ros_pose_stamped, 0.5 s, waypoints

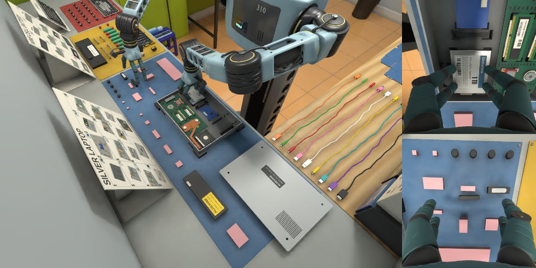R 464 -359 67, 17 0 -99, 1 -100 0, 112, tips 19 -66 131, 19 66 131, -19 65 131, -19 -66 131. L 314 -107 35, 0 -1 -100, 100 -3 0, 47, tips 18 34 130, 19 -30 131, -19 -30 131, -19 34 131. Base. Camera 703 467 750, -33 -44 -84, -78 62 -2
right_pose: {position: {x: 0.4637, y: -0.3588, z: 0.0670}, orientation: {x: -0.996, y: -0.004, z: -0.084, w: 0.000}}
right_gripper: {position: 0.1117}
right_thumb: {thumb_x: 0.0186, thumb_y: -0.0657, thumb_z: 0.1313}
right_index: {index_x: 0.0186, index_y: 0.0658, index_z: 0.1312}
right_middle: {middle_x: -0.0186, middle_y: 0.0654, middle_z: 0.1312}
right_ring: {ring_x: -0.0186, ring_y: -0.0655, ring_z: 0.1312}
left_pose: {position: {x: 0.3137, y: -0.1068, z: 0.0346}, orientation: {x: 0.719, y: 0.695, z: -0.001, w: 0.004}}
left_gripper: {position: 0.0475}
left_thumb: {thumb_x: 0.0185, thumb_y: 0.0340, thumb_z: 0.1304}
left_index: {index_x: 0.0186, index_y: -0.0297, index_z: 0.1307}
left_middle: {middle_x: -0.0186, middle_y: -0.0297, middle_z: 0.1309}
left_ring: {ring_x: -0.0186, ring_y: 0.0339, ring_z: 0.1309}
base: {forward: 0.0000, left: 0.0000, turn_left: 0.000}

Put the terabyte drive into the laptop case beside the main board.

right_pose: {position: {x: 0.4638, y: -0.3588, z: 0.0669}, orientation: {x: -0.996, y: -0.004, z: -0.088, w: 0.000}}
right_gripper: {position: 0.0926}
right_thumb: {thumb_x: 0.0186, thumb_y: -0.0537, thumb_z: 0.1312}
right_index: {index_x: 0.0186, index_y: 0.0538, index_z: 0.1312}
right_middle: {middle_x: -0.0186, middle_y: 0.0534, middle_z: 0.1312}
right_ring: {ring_x: -0.0186, ring_y: -0.0535, ring_z: 0.1312}
left_pose: {position: {x: 0.3127, y: -0.1085, z: 0.0324}, orientation: {x: 0.720, y: 0.694, z: -0.001, w: 0.002}}
left_gripper: {position: 0.0329}
left_thumb: {thumb_x: 0.0185, thumb_y: 0.0200, thumb_z: 0.1278}
left_index: {index_x: 0.0186, index_y: -0.0102, index_z: 0.1247}
left_middle: {middle_x: -0.0186, middle_y: -0.0102, middle_z: 0.1249}
left_ring: {ring_x: -0.0186, ring_y: 0.0119, ring_z: 0.1254}
